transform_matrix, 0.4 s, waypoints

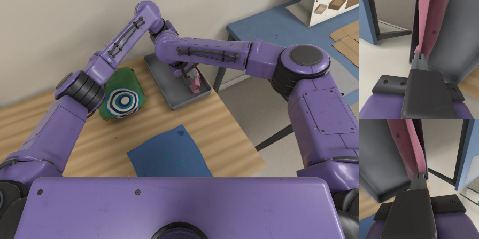R 554 -53 101, 22 -42 -88, 40 -79 47, 2. L 695 21 101, 22 -41 -88, -41 79 -47, 2. Base. Head 0 66. Camera 110 0 658, 41 0 -91, 0 -100 0
right matrix: 0.891 0.400 0.215 0.554 0.454 -0.786 -0.419 -0.053 0.001 0.471 -0.882 0.101; gripper: 0.002
left matrix: -0.888 -0.406 0.216 0.695 -0.460 0.785 -0.414 0.021 -0.002 -0.467 -0.884 0.101; gripper: 0.002
base: 0.000 0.000 0.000
head: 0.002 1.153

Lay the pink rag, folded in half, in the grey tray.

right matrix: 0.891 0.400 0.215 0.535 0.455 -0.786 -0.418 -0.017 0.002 0.471 -0.882 0.065; gripper: 0.003
left matrix: -0.888 -0.405 0.216 0.676 -0.459 0.786 -0.415 0.058 -0.001 -0.467 -0.884 0.064; gripper: 0.003
head: 0.002 1.151
